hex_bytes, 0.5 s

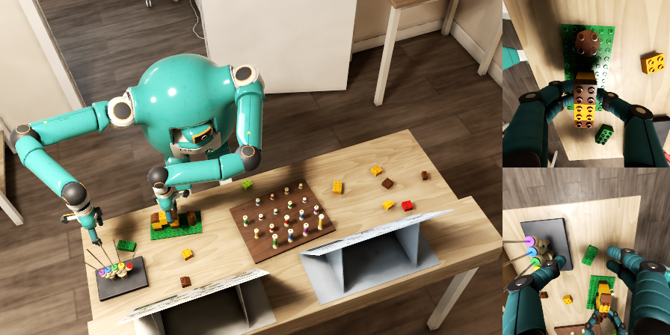R -612 1448 856, 0 100 0, -27 0 96, 60, tips 0 -39 145, 12 38 146, -12 38 147. L -383 1522 965, -1 100 1, 12 1 -99, 25, tips 0 20 143, 12 -22 145, -12 -22 145. Base. Camera 2362, -5 79 61, 100 6 0

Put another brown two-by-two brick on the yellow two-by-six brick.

80080080080080080085E8008008008008008008008008008017FF7997EF811807C3C8009808B38006AD8758006AC876800800800
